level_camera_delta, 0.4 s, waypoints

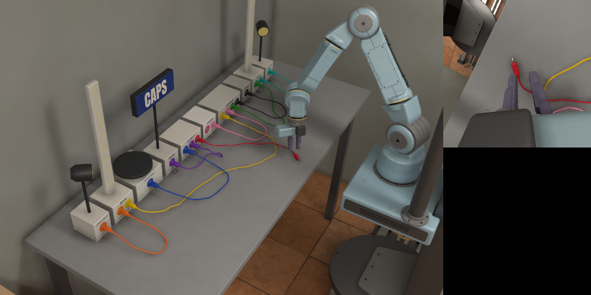R 285 1229 1492, 5 97 -23, -96 -1 -27, 19. Base. Camera 1286, 1 64 77, 100 -1 0

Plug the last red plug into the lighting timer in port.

R510503500500492500500
